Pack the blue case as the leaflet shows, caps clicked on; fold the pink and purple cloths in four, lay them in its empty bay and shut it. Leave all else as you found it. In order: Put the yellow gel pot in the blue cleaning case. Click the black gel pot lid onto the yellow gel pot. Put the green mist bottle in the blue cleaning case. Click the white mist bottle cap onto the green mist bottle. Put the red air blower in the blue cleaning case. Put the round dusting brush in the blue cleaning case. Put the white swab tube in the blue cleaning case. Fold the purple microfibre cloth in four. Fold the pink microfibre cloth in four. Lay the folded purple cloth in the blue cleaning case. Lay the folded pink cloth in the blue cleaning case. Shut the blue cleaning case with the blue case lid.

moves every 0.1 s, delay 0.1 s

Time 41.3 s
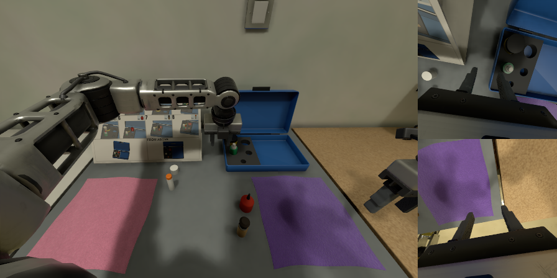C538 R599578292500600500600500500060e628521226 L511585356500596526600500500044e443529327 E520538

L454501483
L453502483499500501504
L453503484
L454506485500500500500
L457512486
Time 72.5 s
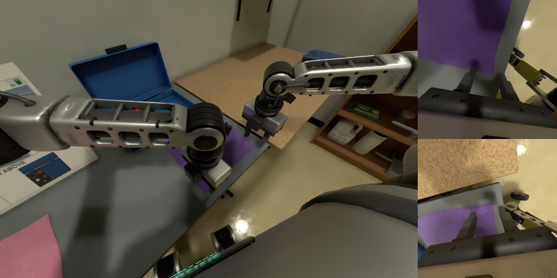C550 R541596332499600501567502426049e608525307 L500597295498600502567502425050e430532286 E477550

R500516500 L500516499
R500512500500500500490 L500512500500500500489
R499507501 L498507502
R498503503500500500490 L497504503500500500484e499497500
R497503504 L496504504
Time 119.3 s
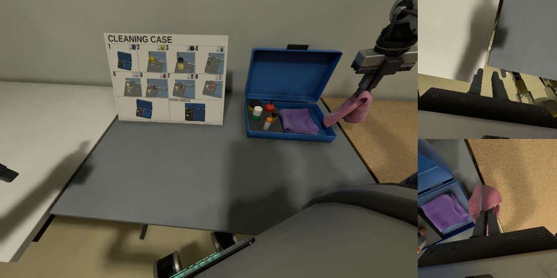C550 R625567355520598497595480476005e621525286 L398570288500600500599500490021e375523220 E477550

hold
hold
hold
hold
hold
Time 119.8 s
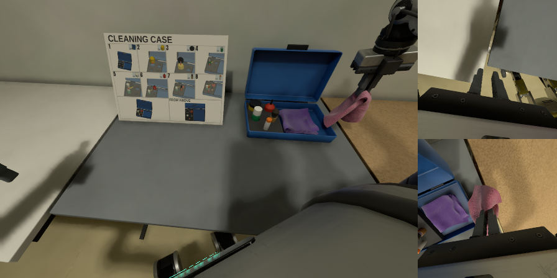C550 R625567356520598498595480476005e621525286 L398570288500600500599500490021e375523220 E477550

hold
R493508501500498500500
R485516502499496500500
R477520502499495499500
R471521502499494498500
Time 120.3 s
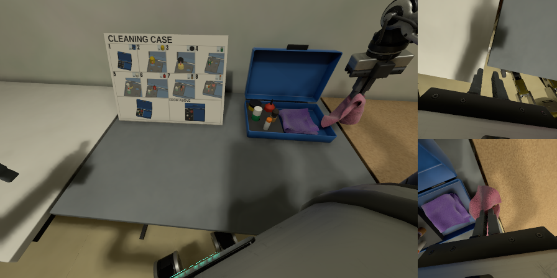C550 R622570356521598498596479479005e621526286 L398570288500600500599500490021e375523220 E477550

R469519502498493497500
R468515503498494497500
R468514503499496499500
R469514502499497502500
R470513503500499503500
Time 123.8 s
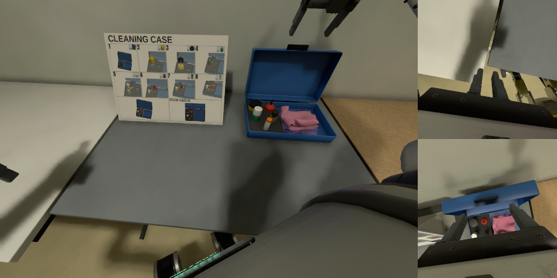C550 R580534389504591542600500491095e605520309 L398570288500600500599500490021e375523220 E477550

hold
hold
hold
R499511505
R499521510500500500497
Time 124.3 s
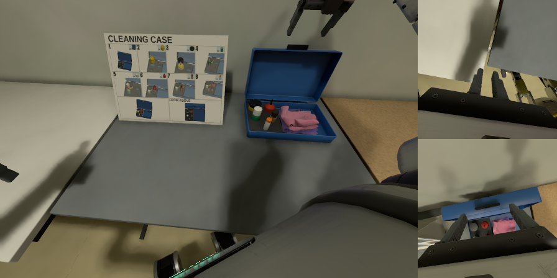C550 R581535393504591542600500491095e603520311 L398570288500600500599500490021e375523220 E477550

R500523511
R501519509500500500493
R501512505
R500505502
hold
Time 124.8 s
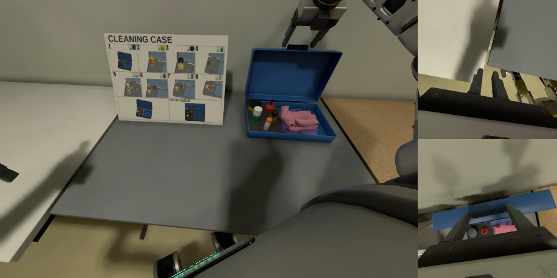C550 R581545398504591542600500491084e603523312 L398570288500600500599500490021e375523220 E477550

hold
R500500500500500500483
hold
hold
hold
R499499497500500500497
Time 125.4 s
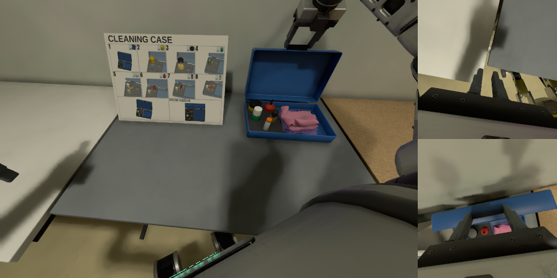C550 R581545398504591542600500491070e603523312 L398570288500600500599500490021e375523220 E477550

R499498490
R498497479
R497497467
R496499458
R495503453
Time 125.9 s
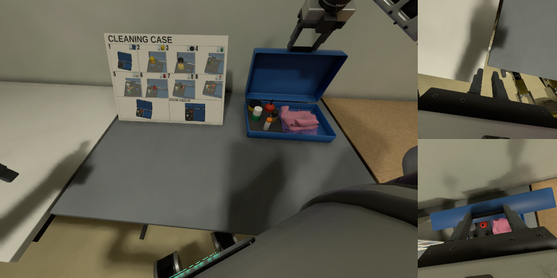C550 R580544386505590543600500490070e608523306 L398570288500600500599500490021e375523220 E477550

R495509451
R495514451
R496519453
R496524456
R496529459498500500500
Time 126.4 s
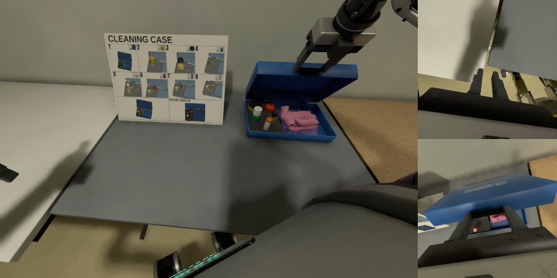C550 R577550360504590543600500490070e620525288 L398570288500600500599499490021e375523220 E477550

R496533462497500500500
R497537466495500500500e508500475
R497541469492500501500e505501481
R498542474490500501500e502500490
R498539480489500501500
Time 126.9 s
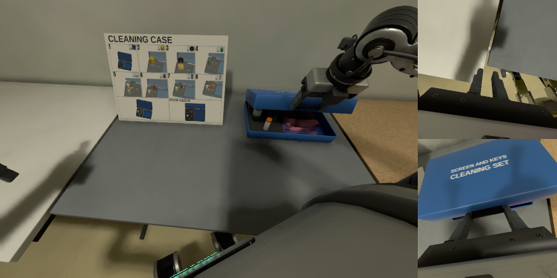C550 R575571340503594535600500490070e625525272 L398570288500600500599500490021e375523220 E477550

R499533486490500501500
R499528490492500501500
R499522493494500501500
R500519495494499500500
R500514496495499500500
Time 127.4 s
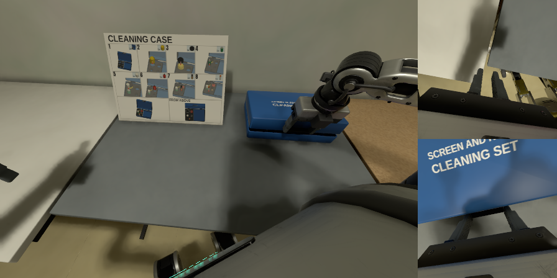C550 R575587335502598522599500490070e625524272 L398570288500600500599500490021e375523220 E477550

R500507497
hold
hold
R500501497498500500518
R500500495498500501524
R499499487
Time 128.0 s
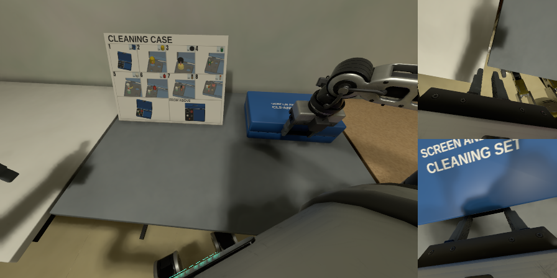C550 R575590334502598519599500490070e625524274 L398570288500600500599500490021e375523220 E477550

R500493481500499500504
R503484473497499502500e505500473
R508476469494500505500e504500464
R513470471491500508500
R515467475490499509500
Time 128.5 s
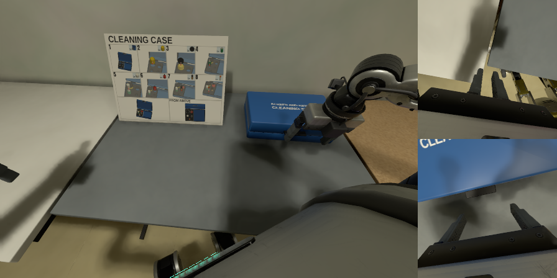C550 R576584322498599514599504490098e627524262 L398570288500600500599500490021e375524220 E477550

R513473483492499508500
R509482489494499505500
R504491495
R502497499
hold
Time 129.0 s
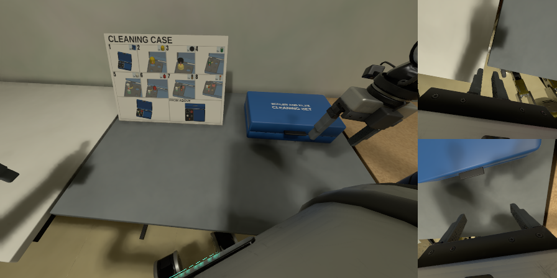C550 R581572313486599502599514491098e627524251 L398570288500600500599500490021e375523220 E477550

hold
hold
hold
hold
hold
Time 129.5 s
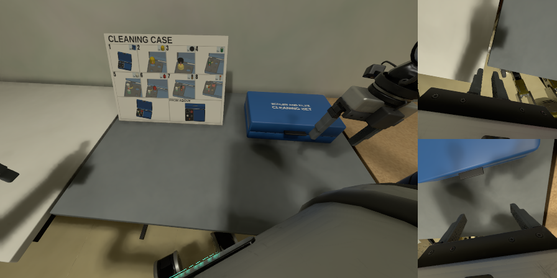C550 R582571313486599502599514491098e627523251 L398570288500600500599500490021e375523220 E477550

hold
hold
hold
hold
hold
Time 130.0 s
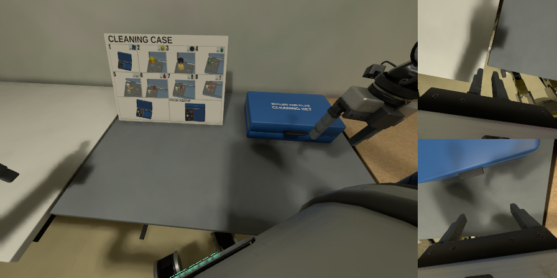C550 R582572313486599502599514491098e627523251 L398570288500600500599500490021e375523220 E477550

done
